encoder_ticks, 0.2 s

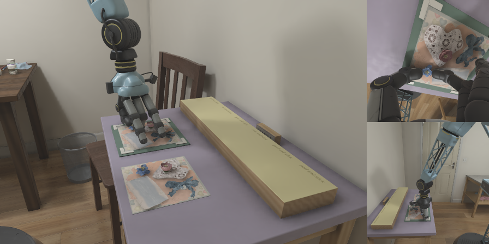R joints -37 51 -29 116 47 23 31, 632 112 14, 5 -8 -100, 54 -84 10, 19, tips 0 -24 157, 30 115 165, 0 19 159, -30 115 165. Torso joints 558. Base. Camera 708 -638 373, 10 90 -42, 99 -10 1
1622,2623,1717,3366,2585,2310,2399,19,0,-24,157,30,115,165,0,19,159,-30,115,165,558,0,0,2048

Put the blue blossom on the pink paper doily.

1622,2624,1718,3366,2586,2309,2399,21,0,-25,157,30,115,165,0,20,159,-30,115,165,558,0,0,2048
